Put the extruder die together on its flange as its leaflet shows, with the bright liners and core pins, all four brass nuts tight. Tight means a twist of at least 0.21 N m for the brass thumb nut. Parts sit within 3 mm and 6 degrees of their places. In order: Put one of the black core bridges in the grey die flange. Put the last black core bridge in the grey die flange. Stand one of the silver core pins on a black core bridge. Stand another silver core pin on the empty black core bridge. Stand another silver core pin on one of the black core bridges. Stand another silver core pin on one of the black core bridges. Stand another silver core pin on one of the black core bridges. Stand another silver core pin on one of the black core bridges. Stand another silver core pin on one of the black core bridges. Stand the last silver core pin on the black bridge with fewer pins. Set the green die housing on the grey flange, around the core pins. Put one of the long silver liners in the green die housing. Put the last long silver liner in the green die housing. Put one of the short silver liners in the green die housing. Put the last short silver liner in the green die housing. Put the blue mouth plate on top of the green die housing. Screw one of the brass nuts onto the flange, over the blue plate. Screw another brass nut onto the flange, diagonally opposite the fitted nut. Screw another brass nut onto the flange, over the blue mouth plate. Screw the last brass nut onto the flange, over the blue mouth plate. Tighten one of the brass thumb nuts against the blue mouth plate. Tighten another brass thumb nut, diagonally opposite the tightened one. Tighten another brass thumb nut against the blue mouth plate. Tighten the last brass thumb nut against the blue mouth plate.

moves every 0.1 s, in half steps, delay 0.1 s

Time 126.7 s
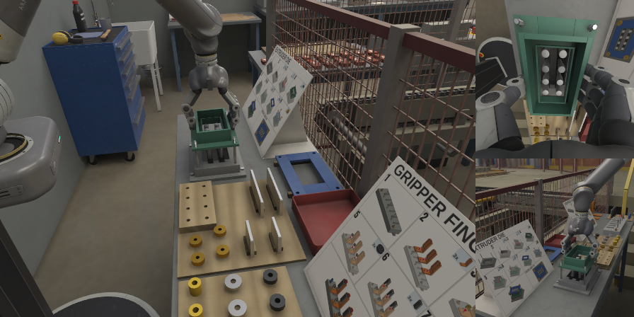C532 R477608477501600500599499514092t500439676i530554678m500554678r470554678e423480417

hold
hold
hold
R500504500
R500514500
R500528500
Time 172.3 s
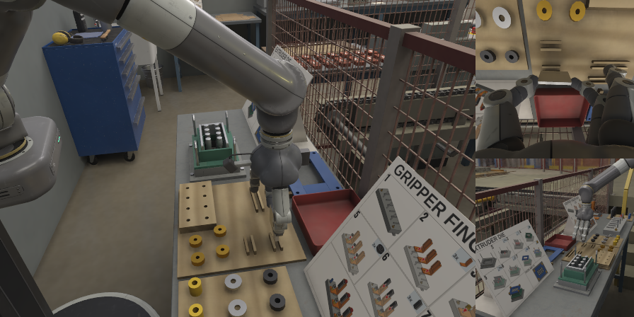C532 R514619385501600502493498600059t500458676i530597675m500540678r470607671e434498361

R458470589500548500500
R454474596500552500500e478458552
R453474593500554500500e477460554
R453474593500554500500e477462558
R454472596501552498500e476466560
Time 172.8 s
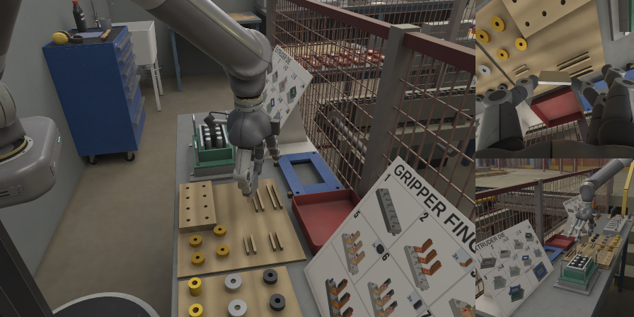C532 R503611409503600501540498592059t500458676i530595676m500540678r470606672e428485375

R454474596500552500500e476470560
R453474593500552500500e476474560
R456474592498552499500e477476558
R455474594498554499500
R454474596500554500500
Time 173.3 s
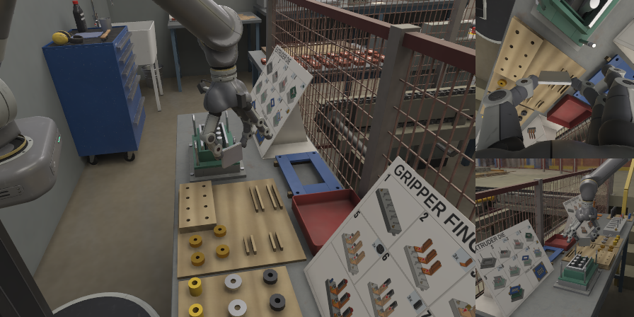C532 R491604435504600498579498561059t500458676i530595676m500540678r470606672e421477392

R453474593500552500500
R456478588500552500500
R461486579500550500500
R474506554500530500500
R487524527500510500500
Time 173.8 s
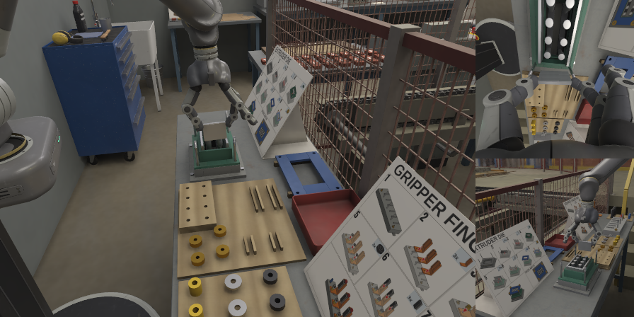C532 R479599459503600495599498517059t500458676i530595676m500540678r470606672e417474406

R498522508
hold
R500498500
R498498499500500500500
R500498500500502500500
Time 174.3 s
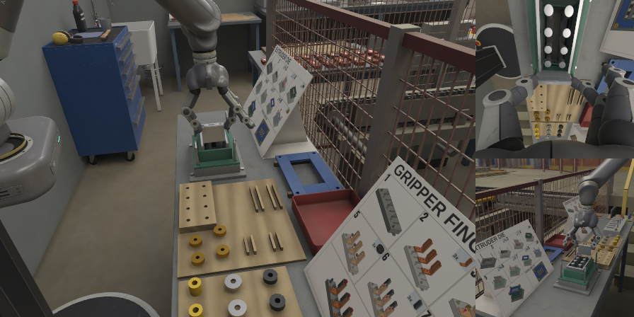C532 R478603461503600495599498515059t500458676i530595676m500540678r470606672e419476409

R500498500
hold
hold
hold
R499500502496500500500
R501500503492500498500
